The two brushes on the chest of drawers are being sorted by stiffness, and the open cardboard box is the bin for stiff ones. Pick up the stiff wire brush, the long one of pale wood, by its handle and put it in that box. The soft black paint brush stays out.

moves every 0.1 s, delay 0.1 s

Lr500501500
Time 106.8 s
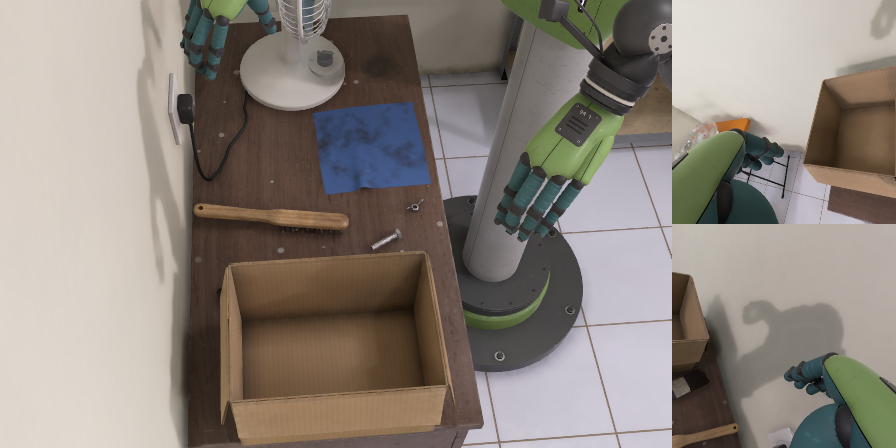C557 R470698450501600499430500429096t515488623i521606624m504606625r487607622l472604602e473673551 L561692386499600500570501572096t515512623i521394624m504394625r487393622l472396602e649691387

R500496500 L497503502t500494501i500506501m500506500r500506500l500504502
R500489500 L491508505500499500500t500489501i500511501m500512500r500512500l500509504
R500479500 L482516510501498501500t500488501i500512501m500512500r500512500
R500471500 L473523516501496502500t500488500i500512500m500512500r500512500
R500464500 L464530521502495502500t500494500i500502500m500502500r500506500l501505503
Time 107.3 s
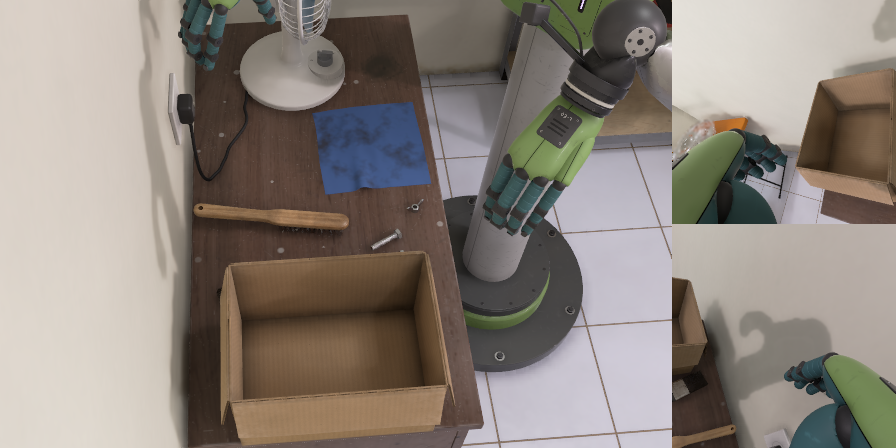C557 R470692450501600499430500429096t515488623i521606624m504606625r487607622l472604602e473671550 L556697389498600501568501573079t515500624i521407626m504406625r487406622l472404606e646692387

R500462500 L459533524502494503500t500487500i500506500m500504500r500506500l501507503
R499462500 L456535526502492504500t500497500i500502500m500503500r500502500l501508502
R500465499 L456535527502491504500t500497500i500504500m500505500r500504500l500505501
R500472500 L455536527503491505500i500503500m500505500e458518510
R500481500 L455535527503490505500t501484499i500507500e459518512
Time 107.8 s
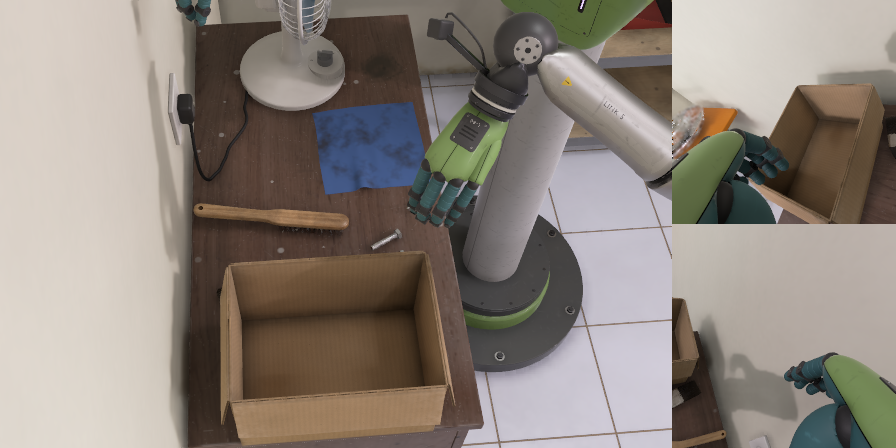C557 R470672450501600499430500429096t515488623i521606624m504606625r487607622l472604602e475662546 L533716403492600504557501582063t515491624i521413626m504413625r488414622l473413609e625702389

R500489500 L457534527502490505500t499500500i500501500e459519516
L456535528502490506500t500503500e459521519
L456536528502490506500i500498500e461521522
R500500500 L457536527502490506500e462520525
L457536527501490506500e463520528
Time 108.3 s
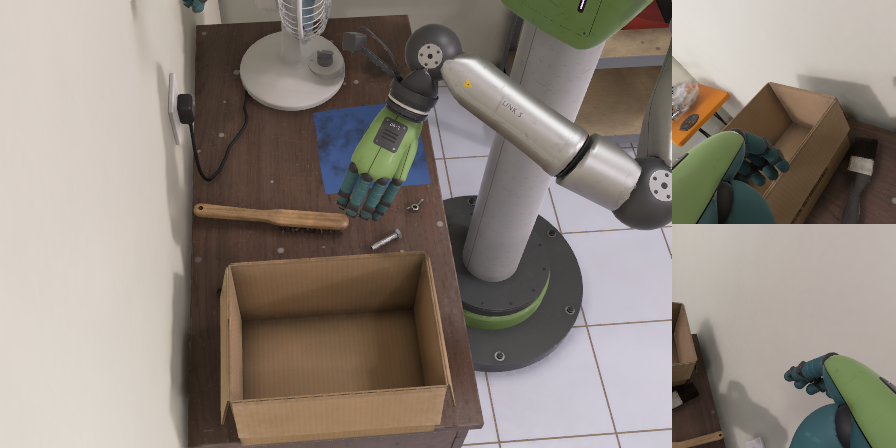C557 R470668450501600499430500429096t515488623i521606624m504606625r487607622l472604602e476659544 L508735418481598506541502591059t515490624i521416626m504416625r488415622l472413609e603712398

L458537526501490506500e465519531
L459538526501490506500e466518533
L460540525501491505500e468517536
L461543524500492505500e471516537
L463545522500493505500e471504533
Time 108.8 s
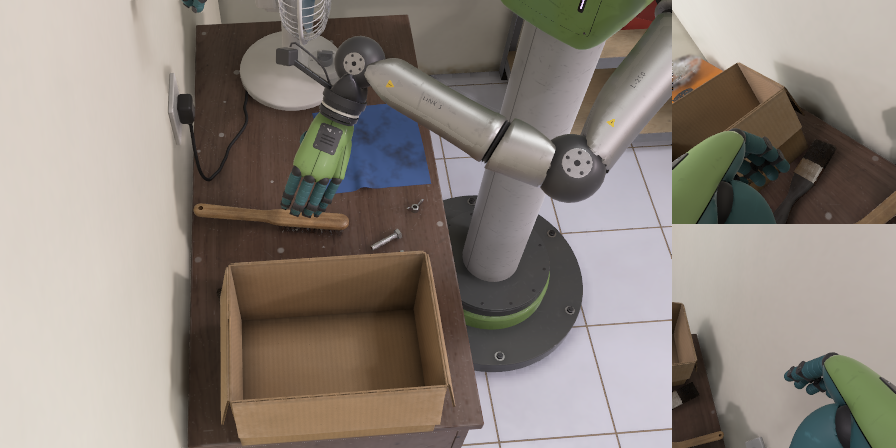C557 R470668450501600499430500429096t515488623i521606624m504606625r487607622l472604602e476659544 L485756433471596504524503597059t515490624i521416626m504416625r488415622l472413609e584722416

L469543518500494504500e474494527
L476538510500496503500e480497524
L485528504e489504519
L492519501e494505512
L496510499
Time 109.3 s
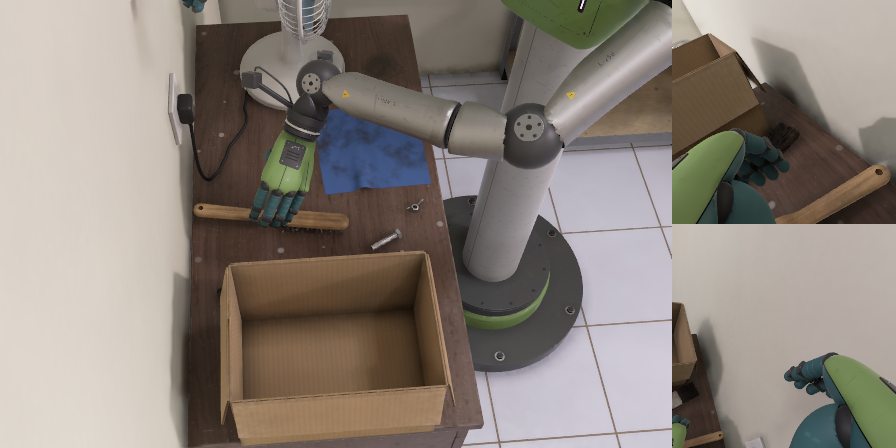C557 R470668450501600499430500429096t515488623i521606624m504606625r487607622l472604602e476659544 L472775440466594502516504599059t515490624i521416626m504416625r488415622l472413609e572724431

hold
hold
L500500500500499500500
L500500500
L499502500t500497500i500503500m500503500r500503500l500504500
L495507500t500495500i500504500m500505500r500505500l500506500
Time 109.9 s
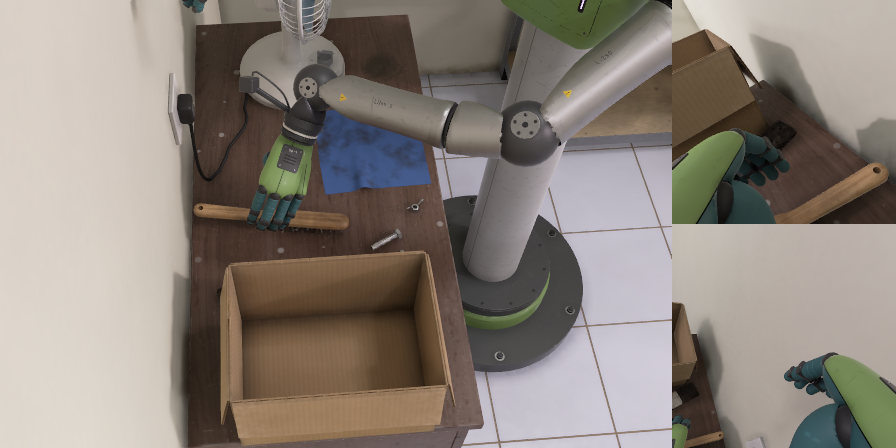C557 R470668450501600499430500429096t515488623i521606624m504606625r487607622l472604602e476659544 L471777440466594502515504599059t515490624i521416626m504416625r488415622l472413609e571724433

L491514502i500504500m500505500r500505500l500505500
L490518502t500496500i500505500m500505500r500505500l500505500
L491520501t500496500i500505500m500505500r500505500l500505500
L493517501t500496500i500505500m500505500r500505500l500505500
L495512501t500496500i500506500m500505500r500505500l500505500
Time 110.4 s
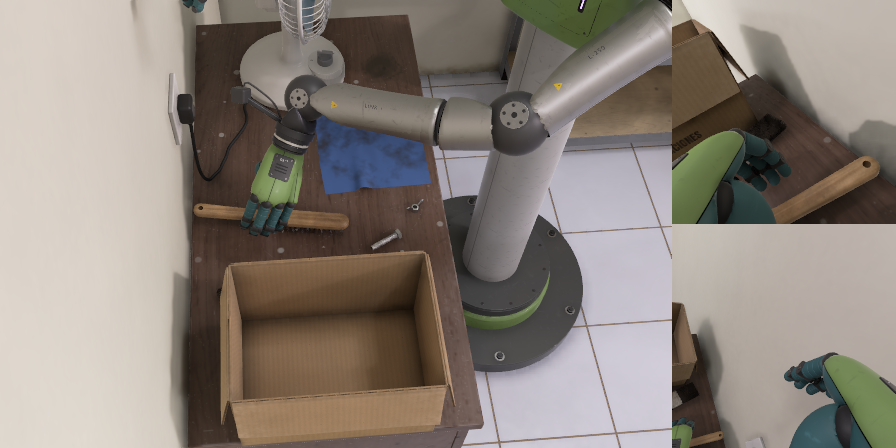C557 R470668450501600499430500429096t515488623i521606624m504606625r487607622l472604602e476659544 L467785440466594502515503599046t515484624i521422626m504423625r488422622l472422609e568726440

L498506500500499500500t500496500i500506500m500505500r500505500l500505500
Lt499496500i500506500m500505500r500505500l500505500
L500500500t499496500i500506500m500505500r500505500l500505500
Lt500495500i500506500m500505500r500505500l500505500
Lt500495500i500506500m500505500r500505500l500505500
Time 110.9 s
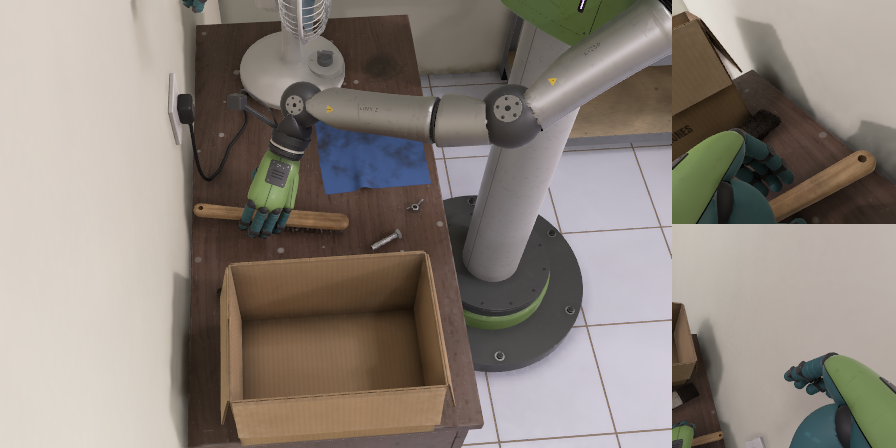C557 R470668450501600499430500429096t515488623i521606624m504606625r487607622l472604602e476659544 L465788440466594502515504599032t515478625i521431626m504431625r488430622l472430609e567727443

Lt500495500i500506500m500505500r500505500l500505500
Lt500495500i500506500m500505500r500505500l500505500
Lt500495500i500507500m500505500r500505500l500505500
Lt500497500m500505500r500505500l500505500
Lt500500499i500501499m500505500r500505500l500505500
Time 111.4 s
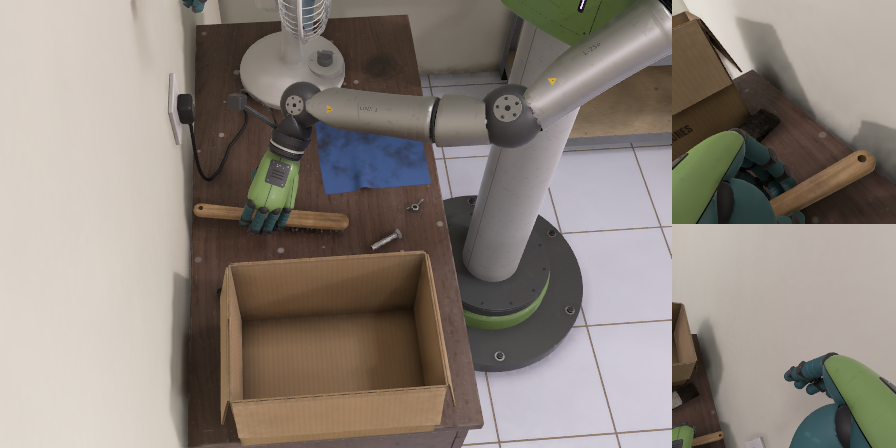C557 R470668450501600499430500429096t515488623i521606624m504606625r487607622l472604602e476659544 L465788441466594502515504599018t515472625i521440626m504439625r488438622l472438609e567727444

Lm500505500r500505500l500502500
Lm500506499r500505500l501499500
Lt501490498i500506499m500501499r500506500l501501500
Lt501481495i500511497m500502498
L501499500t502473492i499514495m500504497r500503498
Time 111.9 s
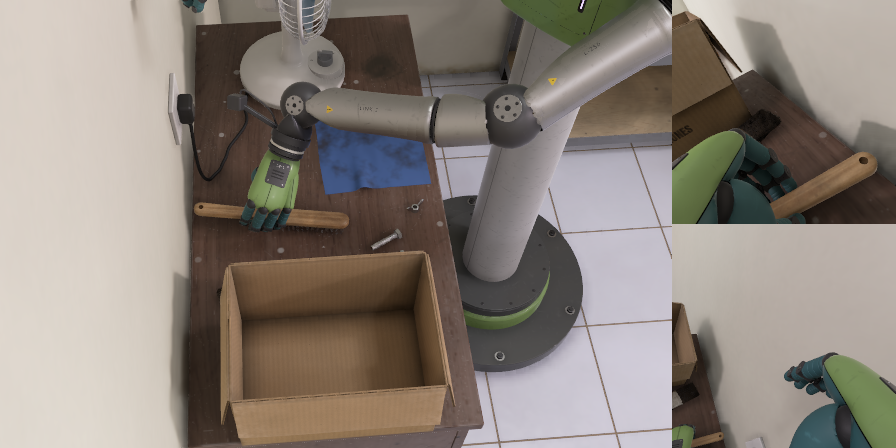C557 R470668450501600499430500429096t515488623i521606624m504606625r487607622l472604602e476659544 L465788440466594502515504599016t515474624i521441625m504444626r487445622l473440609e567727444

L504493501m500505497r501505498l500501500
L509485502i499514495l500502500
L516474503r501504498e510494474
L522464504500501500500r500504498e513491468
L527455504501502499500l500502499e515487465
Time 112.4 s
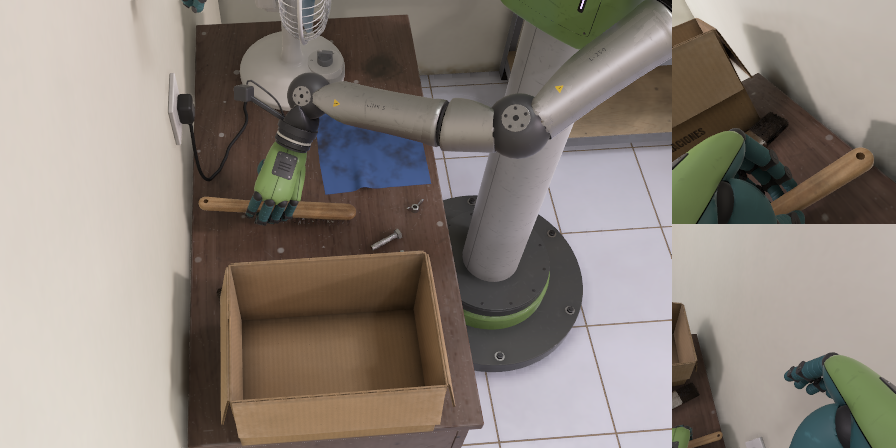C557 R470668450501600499430500429096t515488623i521606624m504606625r487607622l472604602e476659544 L469782441465594502514504599014t516472625i521442626m504443625r488447622l472443610e570726437

L531449505502504499500e515476461
L532447502502505498500e516472462
L532448498503505498500e517475467
L531448492504506498500e521477468
L529449484504507497500e523478469
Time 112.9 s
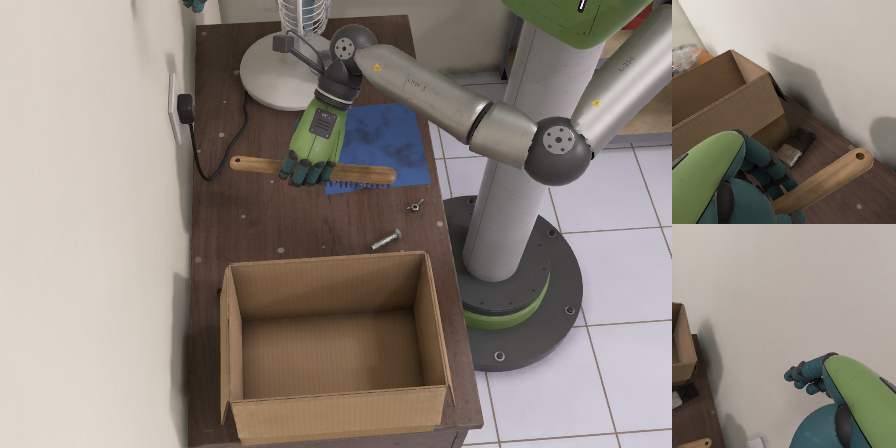C557 R470668450501600499430500429096t515488623i521606624m504606625r487607622l472604602e476659544 L486755443466594506521501598014t516472625i522442626m504444625r487447622l472444609e579715417

L523456472503507497500e526479471
L518463462503507498500e529480472
L510476459503506498500
L503488464502505498500t500475491i498515494m501504498l501500500
L499496474501504499500
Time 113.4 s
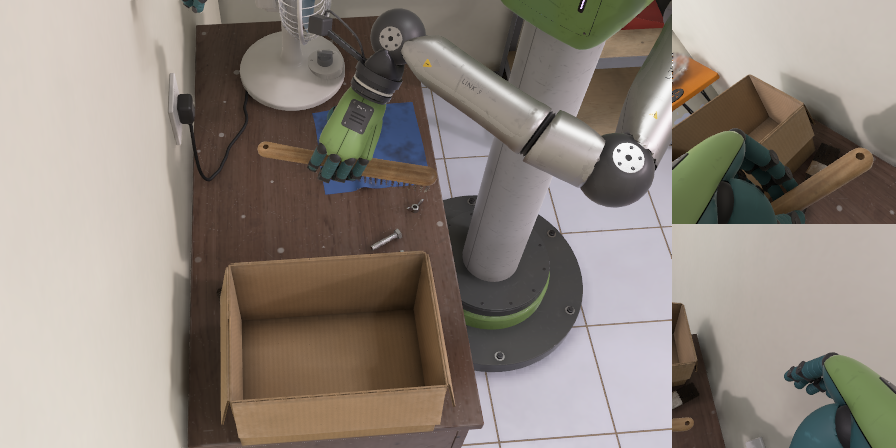C557 R470668450501600499430500429096t515488623i521606624m504606625r487607622l472604602e476659544 L497734428471594516533494594014t516472625i522442626m504444625r487447622l472444609e593705402

L499499484
L500500493
hold
hold
L499500490501500499500
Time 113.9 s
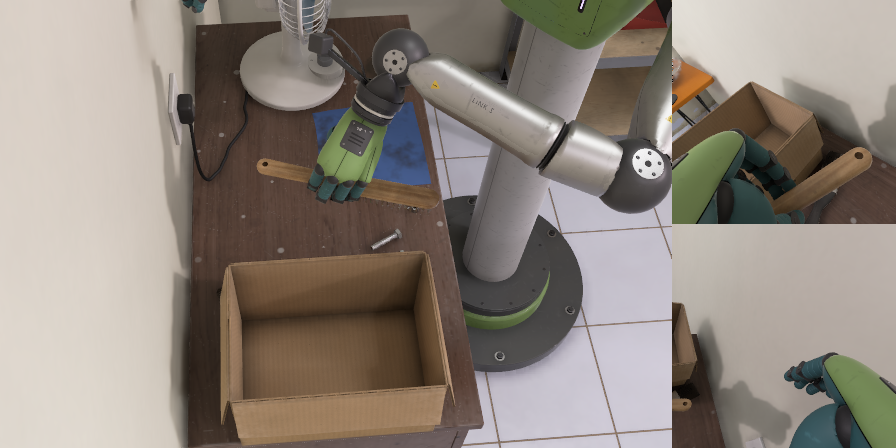C557 R470668450501600499430500429096t515488623i521606624m504606625r487607622l472604602e476659544 L497733420472594518536493593014t515471624i520442626m505443625r487447622l473443609e596704400

L498500479501501499500t500476492i500516494r501505498l499500500
L498500464502503500500
L496500453502505500500
L496503444503506500500e513496493
L495507440504506500500e510497495
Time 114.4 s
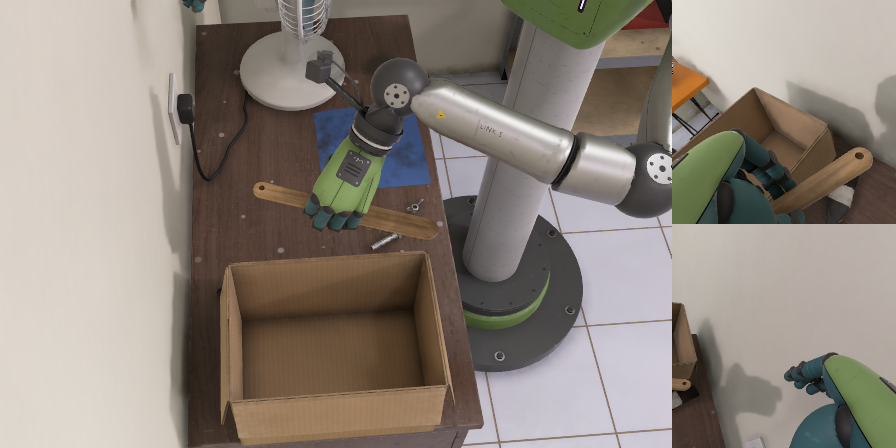C557 R470668450501600499430500429096t515488623i521606624m504606625r487607622l472604602e476659544 L496734406474594521540490591014t515472624i520442626m505443625r487447622l472443609e600704398

L496515441504506500500e504501498
L495524445503507500500e498505502
L496537458502505500500e495512505
L498549472502503500500e494519508
L499558486501502500500e496524509
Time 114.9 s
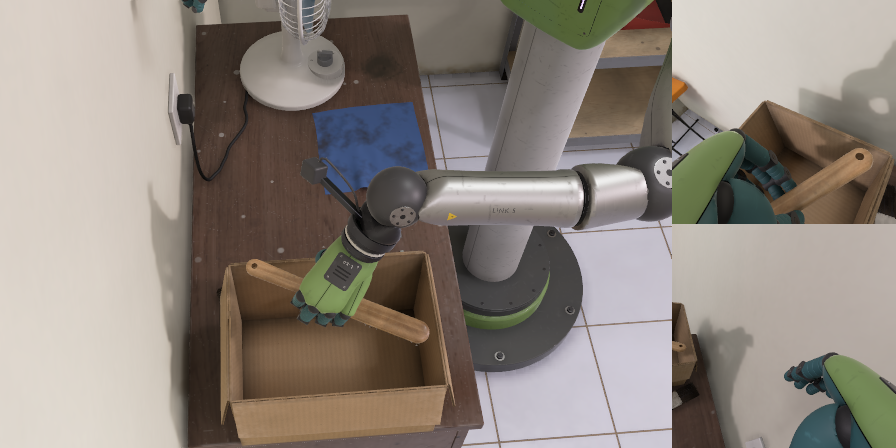C557 R470668450501600499430500429096t515488623i521606624m504606625r487607622l472604602e476659544 L493744377478592531550484585014t515472625i520442626m505443625r487447622l472443609e601706398

L499561496t499476492m500504499e497526510
L499559501e496525511
L500554501e495523512
L500543501e495518511
L500530501e496512508
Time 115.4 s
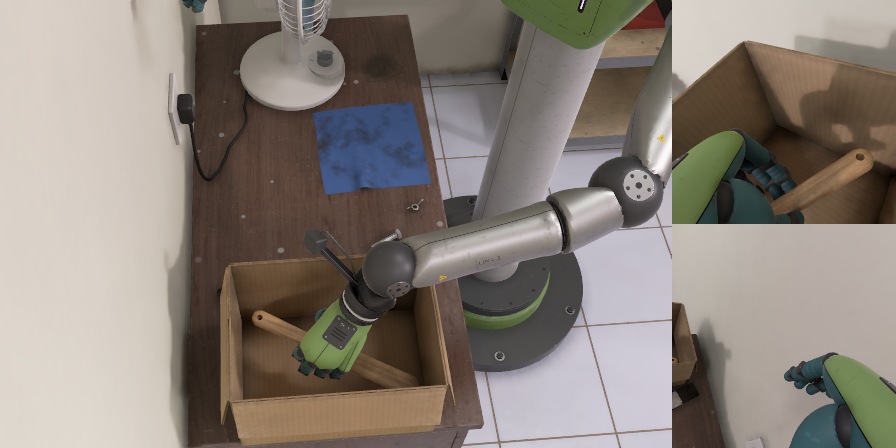C557 R470668450501600499430500429096t515488623i521606624m504606625r487607622l472604602e476659544 L493775373478592532552483584014t515472625i520442626m504443625r487447622l472443609e598719403

L500520501e496507506
L501515500
L500508500
hold
hold
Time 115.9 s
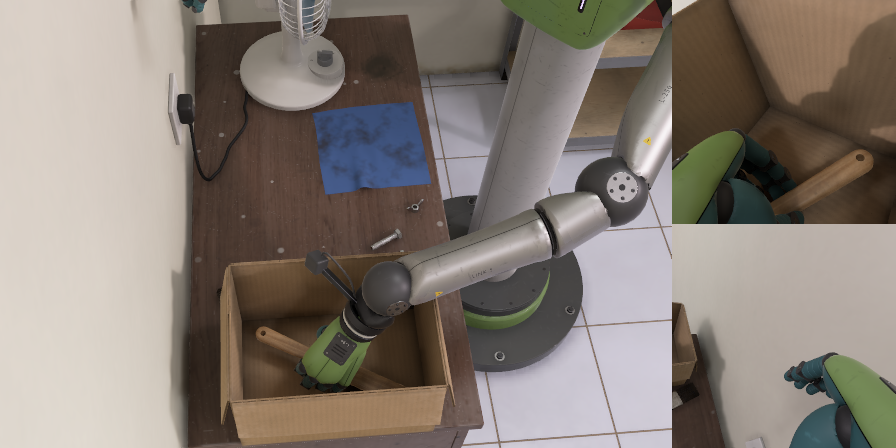C557 R470668450501600499430500429096t515488623i521606624m504606625r487607622l472604602e476659544 L493786373478592532552483584014t515472625i520442626m504443625r487447622l472443609e596723407

L500501500t499482495i500512496m500502499r501504498
Lt500494499i500504499m500501500r500501499
Lt500501500i500499500m500499500r500499500l500499500
L500499500i500498500m500498500r500498500l500498500
L501491499t500501500i500498500m500498500r500498500l500497500
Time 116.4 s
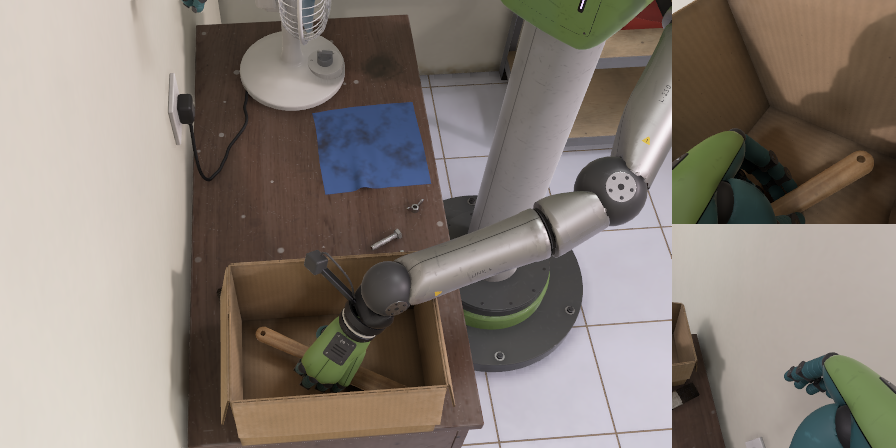C557 R470668450501600499430500429096t515488623i521606624m504606625r487607622l472604602e476659544 L493787373478592532552483584016t515474625i521442626m504443626r487447622l472443609e596723407

L502481497t500501500i500498500m500497500r500497500l500497500
L503469497t500504499i499493499m500493500r500495500l500493500
L504459498t500508499i500488499m500487500r500483499l499487500
L507450501t500512500i500485500m500484500r501480500l498483500
L510443504499500499500t500514500i501484500m500483500r501478500l500485500e517476482
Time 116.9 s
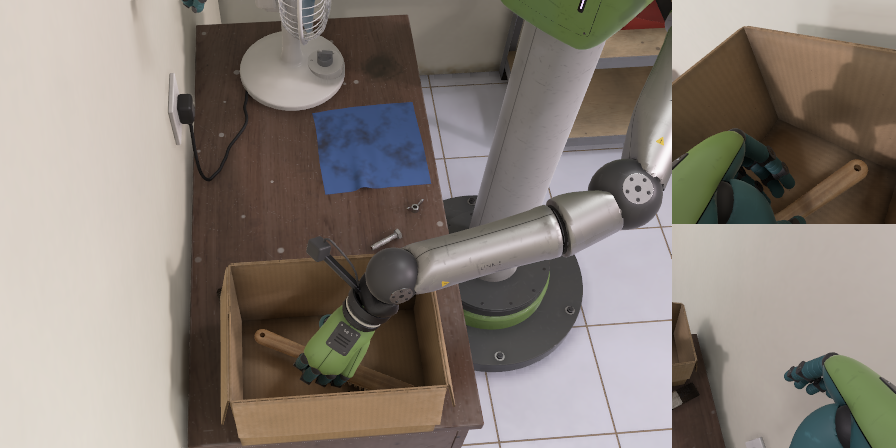C557 R470668450501600499430500429096t515488623i521606624m504606625r487607622l472604602e476659544 L494774372478592532552484584029t515478624i520433625m504434626r487438622l472434609e600719403

L514439509498501499500t500515500i501484500m500483500r501485501l500482500e519473482
L518441514497501498500i500488500m500487500r500487500l501486499e519475484
L523445520496501497500t500505500i500493500e521477486
L528450525496501496500e523479487
L532461527497501496500e523483490
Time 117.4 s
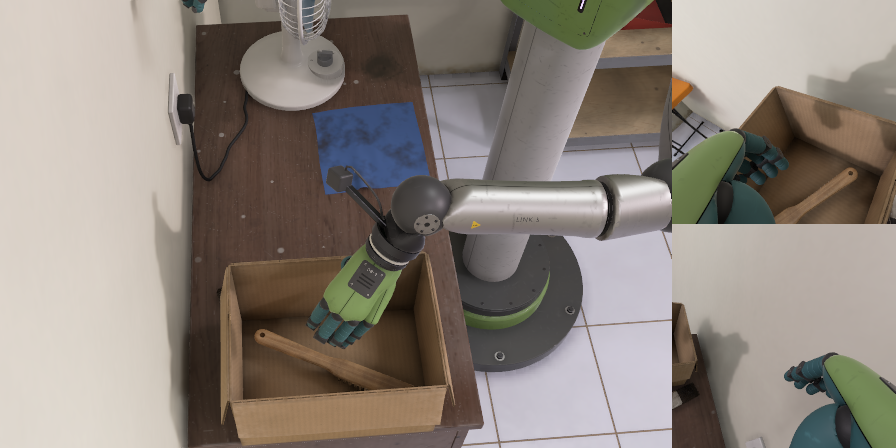C557 R470668450501600499430500429096t515488623i521606624m504606625r487607622l472604602e476659544 L503743378480594527552487585070t515496624i521412626m504411626r488412622l472409609e611706394

L531470527498501497500t500499500e523488492
L524482521e517493495
L516490515500500499500
L508496507500500499500
L502499502
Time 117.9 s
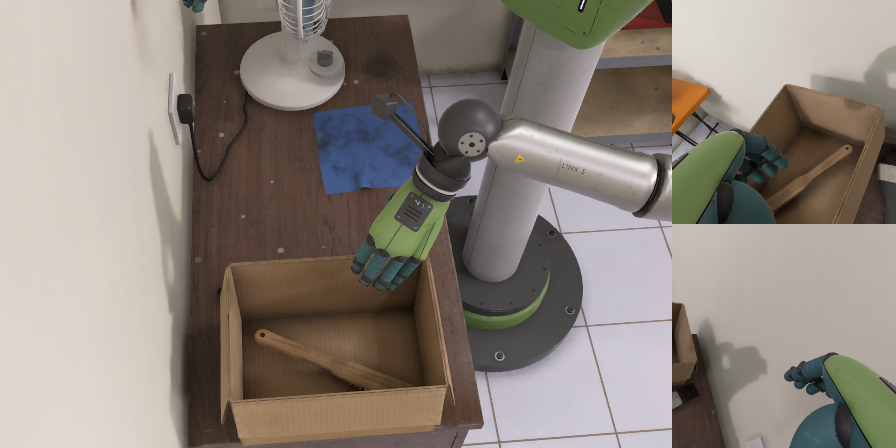C557 R470668450501600499430500429096t515488623i521606624m504606625r487607622l472604602e476659544 L517729390483596523551489585070t515496624i521411626m504410626r488410622l472409609e621700389

hold
hold
hold
hold
hold
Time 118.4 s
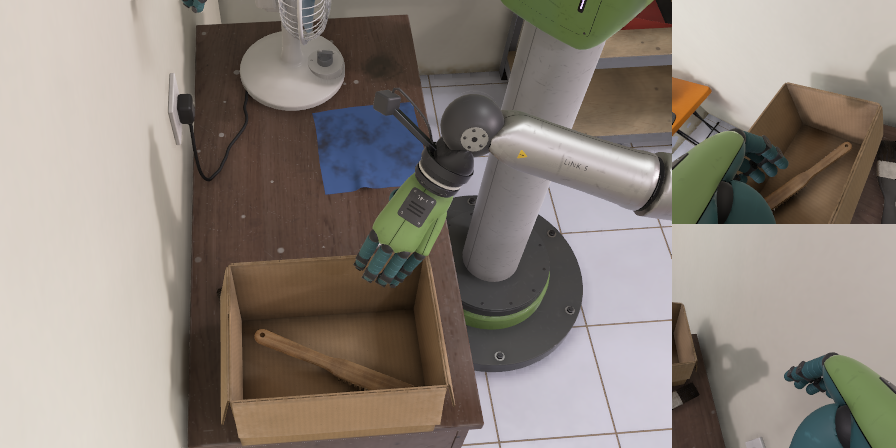C557 R470668450501600499430500429096t515488623i521606624m504606625r487607622l472604602e476659544 L517728390484596523551489585070t515496624i521411626m504410626r488410622l472409609e621700389

hold
hold
hold
hold
hold
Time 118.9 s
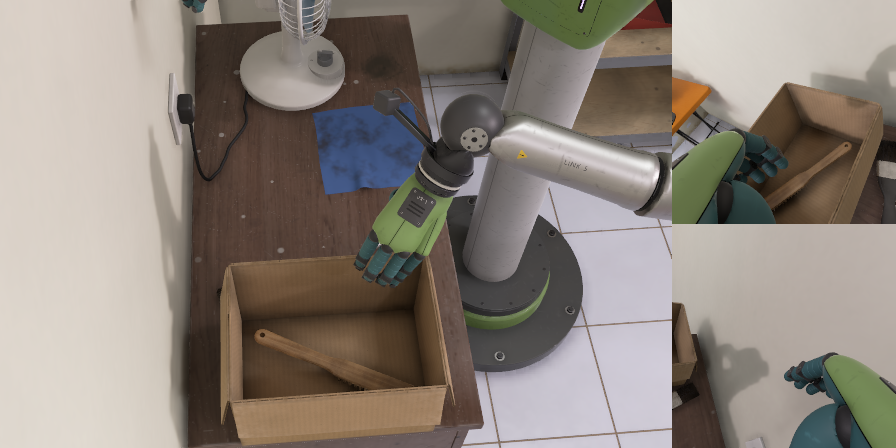C557 R470668450501600499430500429096t515488623i521606624m504606625r487607622l472604602e476659544 L517728390484596523552488585070t515496624i521411626m504410626r488410622l472409609e621700389

done
